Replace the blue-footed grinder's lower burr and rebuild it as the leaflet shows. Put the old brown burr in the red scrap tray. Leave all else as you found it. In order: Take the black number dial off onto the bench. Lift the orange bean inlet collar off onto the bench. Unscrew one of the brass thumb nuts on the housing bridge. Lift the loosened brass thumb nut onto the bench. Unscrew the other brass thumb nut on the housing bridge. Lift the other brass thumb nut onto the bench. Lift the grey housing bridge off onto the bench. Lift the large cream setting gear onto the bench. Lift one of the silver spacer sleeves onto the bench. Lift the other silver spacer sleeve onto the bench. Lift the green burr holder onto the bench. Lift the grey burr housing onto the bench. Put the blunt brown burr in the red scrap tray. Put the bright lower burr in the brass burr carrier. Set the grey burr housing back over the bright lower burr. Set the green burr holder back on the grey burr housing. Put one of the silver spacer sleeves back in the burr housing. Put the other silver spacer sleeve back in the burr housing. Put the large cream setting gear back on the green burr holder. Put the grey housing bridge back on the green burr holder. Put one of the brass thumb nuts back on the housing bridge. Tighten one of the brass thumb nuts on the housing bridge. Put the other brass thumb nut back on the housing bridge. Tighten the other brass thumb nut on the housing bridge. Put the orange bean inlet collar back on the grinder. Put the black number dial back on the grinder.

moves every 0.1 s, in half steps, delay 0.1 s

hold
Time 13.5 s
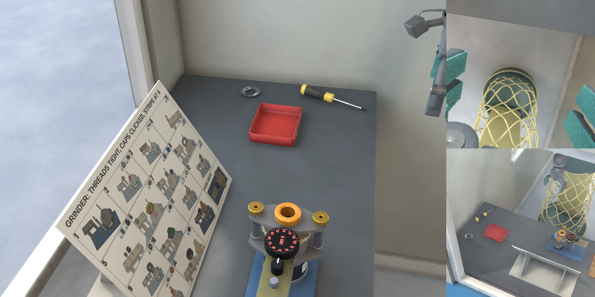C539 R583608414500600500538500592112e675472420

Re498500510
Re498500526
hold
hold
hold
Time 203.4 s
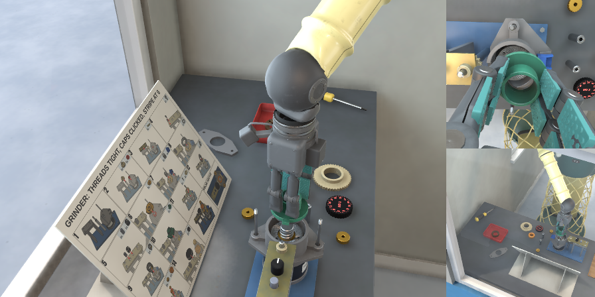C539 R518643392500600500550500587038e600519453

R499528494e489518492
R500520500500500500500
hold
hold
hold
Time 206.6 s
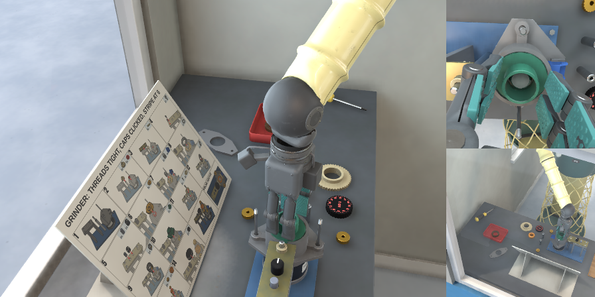C539 R518650391500600500549500587051e597524451

R501468508500498500479e510484514
R500478524500494500500e510488524
R498476546500492500500e514488539
R498464564500490500500e522484554
R497462570500488500500e523486558
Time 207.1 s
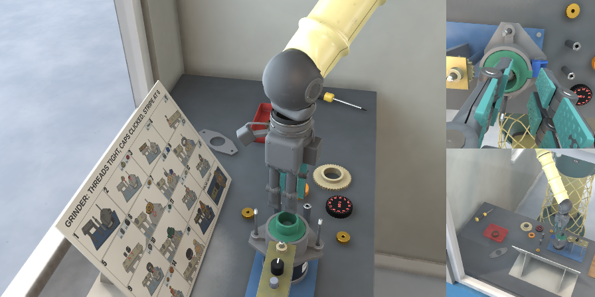C539 R517642400500600500544500590030e601520459

R499476569500488500500e520494554
R498502562500488500500e511506546
R497532556500488500500e500520538
R498560548500488498500e489534529
R499580542500486498500e482548523
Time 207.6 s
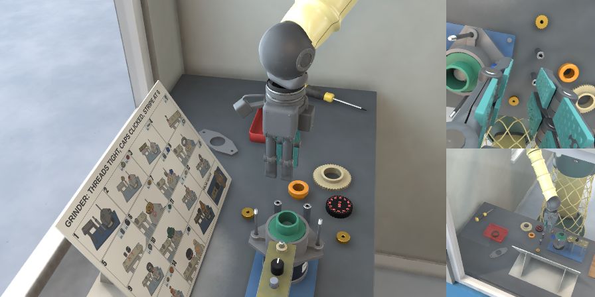C539 R517643415500600499534501594030e603521470

R498588534502486500500e481552517
R499588528502486502500
R499574520500488502500
R500554514500490500500
R501532508
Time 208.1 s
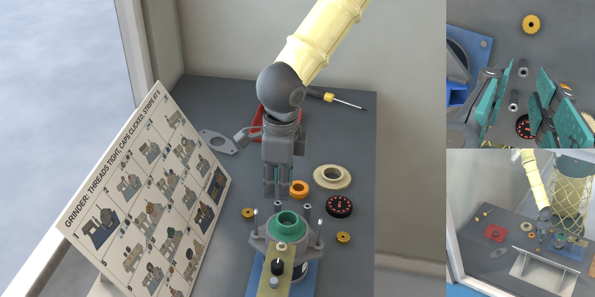C539 R517665423500600500523500597030e598534474

R499512504
R502502500
hold
hold
R500518498
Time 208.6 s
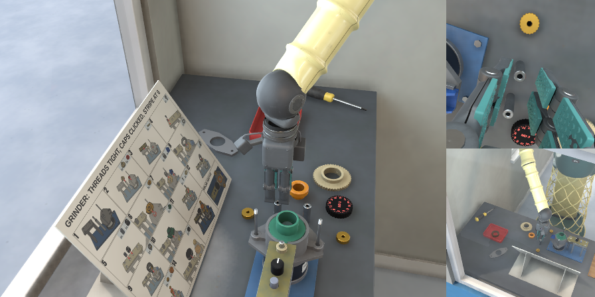C539 R517668424500600500521500598030e597536474

R500534498e490524500
R500542498
R498536500
R502524500
R502510498
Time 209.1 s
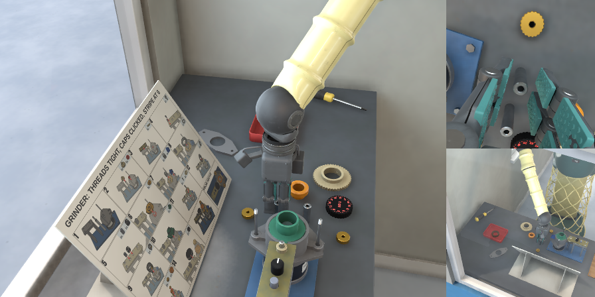C539 R517677424500600500521500598030e595542473

hold
hold
R500498500500500502470
hold
hold
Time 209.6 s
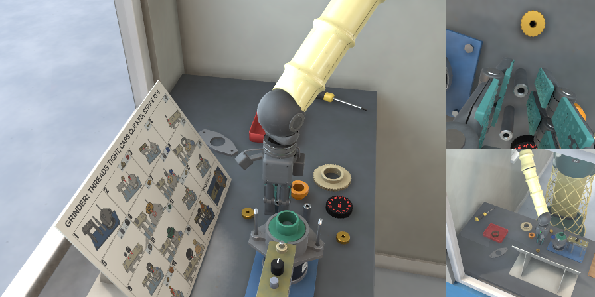C539 R517677424499600500521500598020e595542473

R500500500
R500498500
R500490500
R500478498
R499456494500496500500
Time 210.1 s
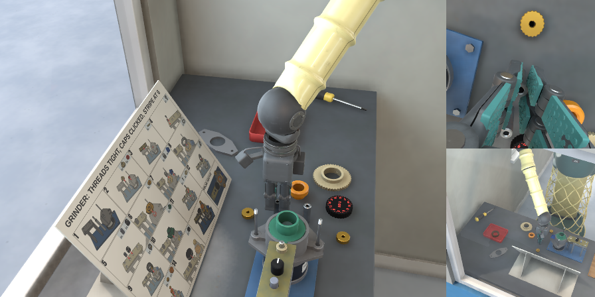C539 R517675424499600500521500598009e595540473

R496438489500492498500e513474508
R490420476500490498500e514470502
R483414465500490500500e512466490
R481412452500488500500e508466479
R478414446500488500500e504470474
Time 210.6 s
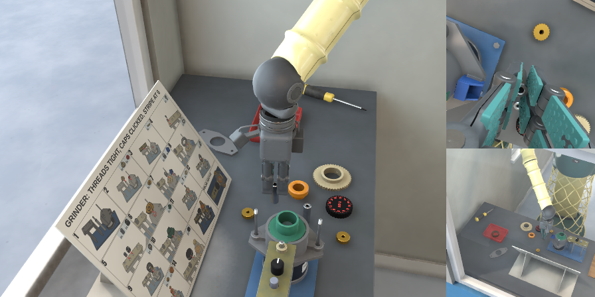C539 R514657418499600500514500599009e598533473

R477418442500488500500e499476467
R474424439500488500500e498482463
R472438435500488500500e491492456
R473454433500488500500e487500453
R477478444500492500500e485508457
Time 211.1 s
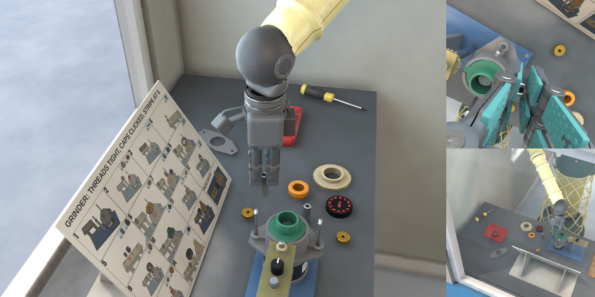C539 R506636400500600500501500600009e597528461

R483494457500496500500e485512465
R489502478
R497500493
hold
hold
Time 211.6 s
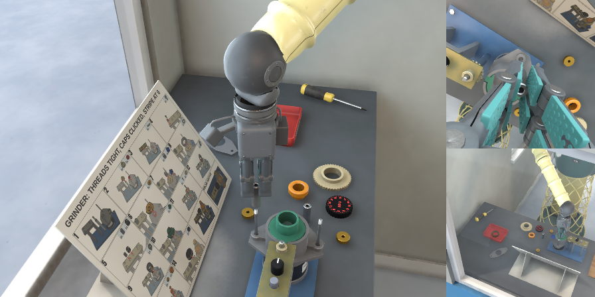C539 R504635394500600500499500600009e595529456

R500510500500498500500
R500522500
R500534500
R500542500
R502550500
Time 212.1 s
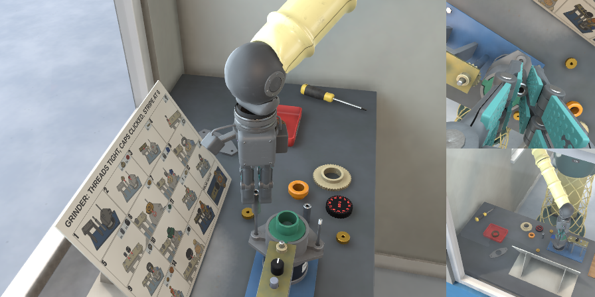C539 R504642394500600500498500600009e593532456

R500554500e488530500
R500550500
R500542500
R502528498
R502516498
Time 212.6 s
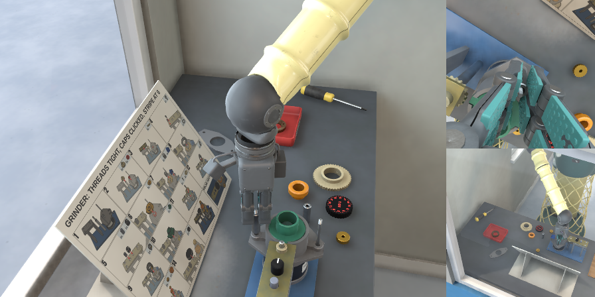C539 R504654394500600500499500600009e591538455

hold
hold
R500502500500500500521
hold
hold
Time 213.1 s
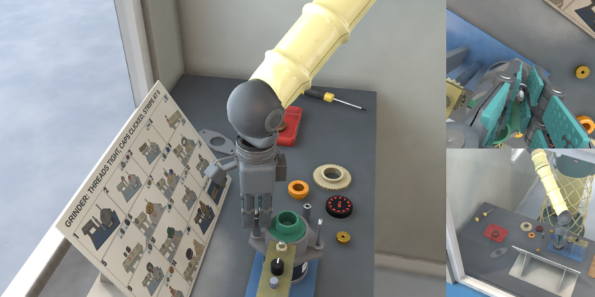C539 R504655394500600500499500600028e591539455

hold
R500488500
R500472500
R502450500500496500500
R504434501500490500500e514472514
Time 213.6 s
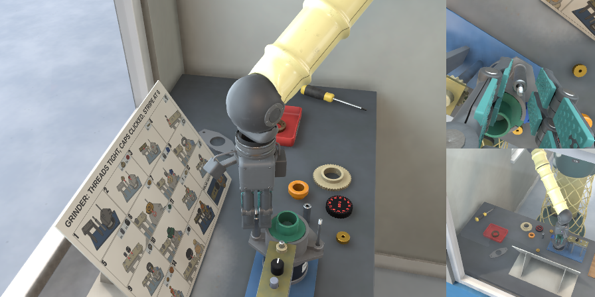C539 R504650394499600500497500600030e592536455

R507432505500484500500e517472523
R512446512500478500500
R524470524500476498500
R539494537500472498500
R551516549500468500500
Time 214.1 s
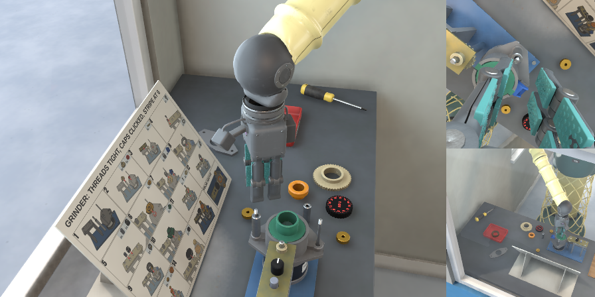C539 R509639399500600500477500597030e597529464

R554526553500466500500e523498569
R554532553500464498500
R553542549500462498500
R547552544500462498500
R540562539500464500500
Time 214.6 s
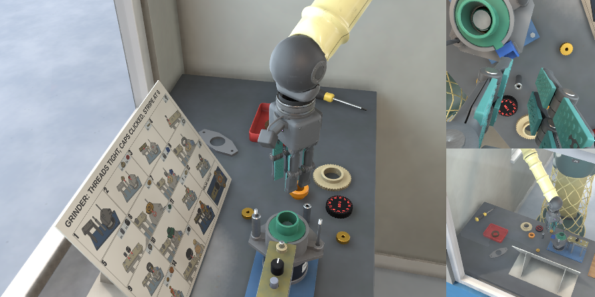C539 R523649413499600500445500584030e603530480

R535568534500464500500e501536541
R532572529500464500500e498542536
R524566524500468498500e496538526
R517552517500474500500e495530515
R511532508500484500500e496520510
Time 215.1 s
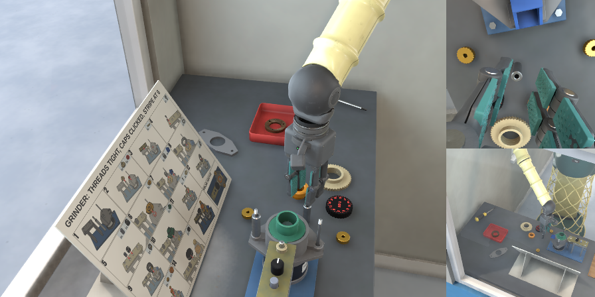C539 R531666420500600500423500564030e602539488

R506514503
hold
R500500498500500500500
hold
R502508498
R502524498
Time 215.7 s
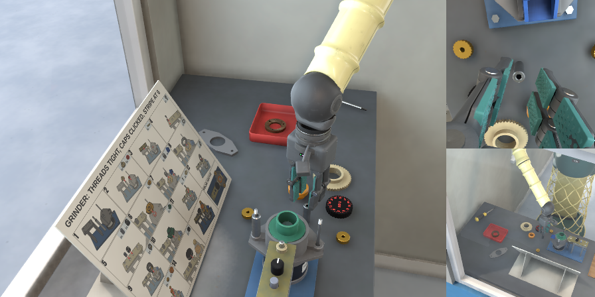C539 R532669421500600500421500561030e602541489

R502538498
R502542498
R500530500
R500516500
hold
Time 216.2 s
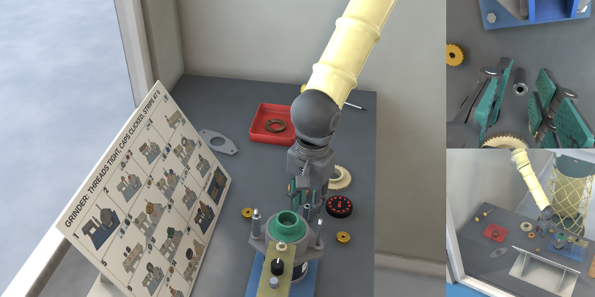C539 R532677421500600500421500561030e599545487

hold
R500500500500500500470
hold
hold
R500498498
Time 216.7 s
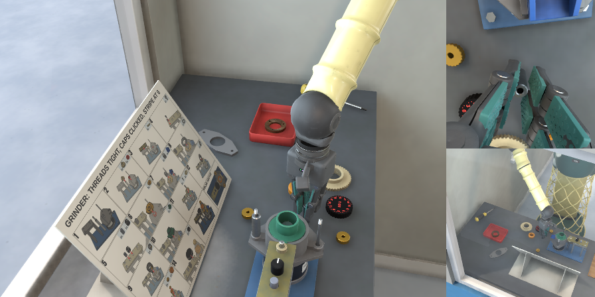C539 R532677421500600500421500561010e599545487

R500498498
R500488498e503500507
R500476498
R501454496500502500500
R502434490500504500500
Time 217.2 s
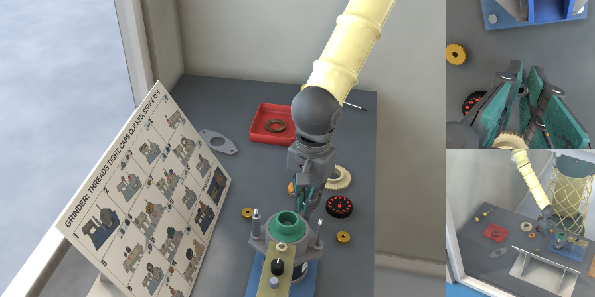C539 R532672420500600500421500562010e601542488

R500416476500504500500e517454497
R502408464500506498500e516454490
R500406453500506498500e511452480
R499410445500506500500e509454471
R498418435500506500500e504460464
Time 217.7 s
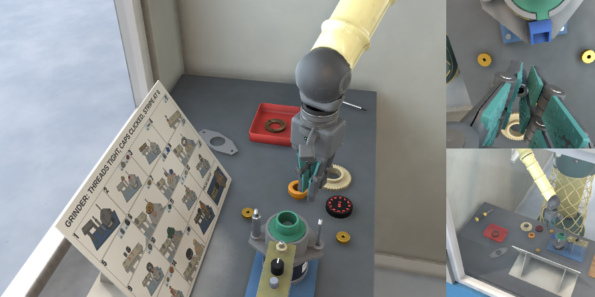C539 R532651412500600500424500565010e604531485

R500426427500506500500e499464455
R499442421500506500500e493472446
R501464419e487482443
R499484431500504500500e484494451
R498498451500504500500
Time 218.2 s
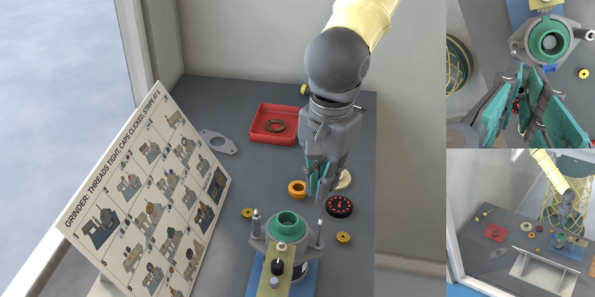C539 R531635390500600500428500569010e603522470

R500504476
R501502492
hold
hold
R500510500
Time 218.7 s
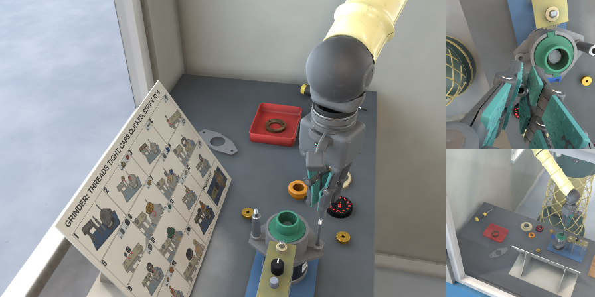C539 R531635387500600500429500570009e602523468

R500520500
R502534500
R502542500
R500550500e485528495
R500554500e482534497
